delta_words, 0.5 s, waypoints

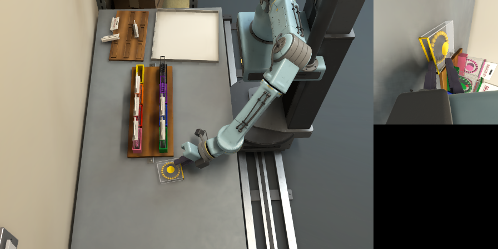R -15 1263 634, -81 57 -16, -56 -82 -11, 18. Base. Camera 1281, 0 85 53, 100 0 0

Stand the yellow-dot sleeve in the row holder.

R down 1 close 18 B500500500
